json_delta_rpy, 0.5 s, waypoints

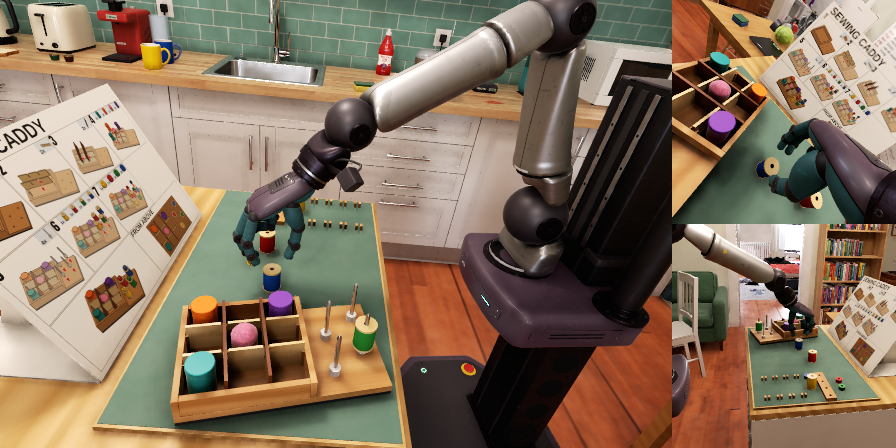R 567 105 930, 0 0 -100, 98 18 0, 38, tips 15 20 124, 24 73 125, 7 73 125, -10 41 66, -22 40 59. Base. Camera 551 626 1310, -13 -84 -52, -99 10 10

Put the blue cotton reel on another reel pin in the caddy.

{"arm": {"position": {"x": -0.3, "y": 0.2, "z": -31.2}, "rotation": {"roll": 0.0, "pitch": 0.1, "yaw": 0.0}, "thumb": {"thumb_x": 0.1, "thumb_y": 0.1, "thumb_z": 0.0}, "index": {"index_x": -0.2, "index_y": 0.5, "index_z": 0.3}, "middle": {"middle_x": 0.0, "middle_y": -0.1, "middle_z": 0.0}, "ring": {"ring_x": 0.0, "ring_y": 0.0, "ring_z": 0.1}, "little": {"little_x": 0.9, "little_y": 0.1, "little_z": -0.3}}, "base": {"forward": 0.0, "left": 0.1, "turn_left": 0.0}}
